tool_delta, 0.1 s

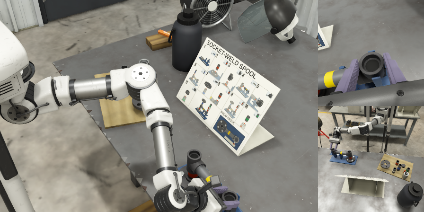R 194 903 637, 76 51 40, 47 -1 -88, 45. Base. Camera 1045, 0 66 75, 100 1 0

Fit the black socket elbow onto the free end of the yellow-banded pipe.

R501498499501500500490 B500500500
